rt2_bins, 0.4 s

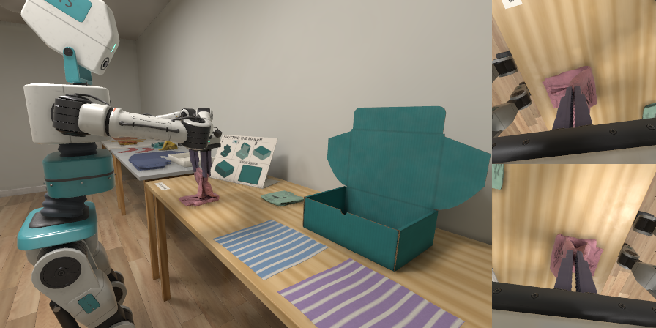R 499 -33 140, 5 10 -99, -99 -12 -6, 7. L 497 88 141, 6 -10 -99, 99 -8 7, 4. Base. Camera 66 -1043 405, 53 83 -20, 84 -54 0

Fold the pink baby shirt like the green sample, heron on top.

0 128 128 128 128 128 128 241 128 128 128 128 128 128 255 130 128 128
